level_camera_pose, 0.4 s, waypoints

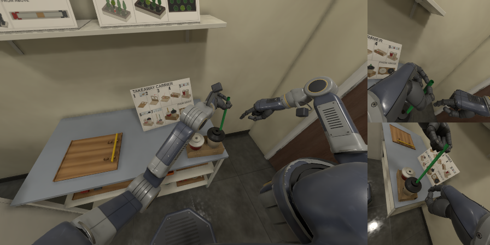R 344 436 395, 0 100 0, -85 0 53, 0, tips 33 78 95, 29 110 122, 6 40 64, -10 37 59, -22 37 55. L 194 338 418, 90 37 23, 24 0 -97, 1, tips 18 -35 106, 18 -58 107, 6 -44 66, -10 -42 58, -21 -40 53. Base. Camera 719, 0 75 66, 100 0 0
R586609349500600500415500553000t500500500i500500500m500500500r500500500l500500500 L549585355590537523524500403001t500500500i500500500m500500500r500500500l500500500 B500500500

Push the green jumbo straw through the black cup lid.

R586609349500600500415500552000t500500501r500500499 L548587354590537523524500403000t500496498i501504498m500499500r500500499l500499499
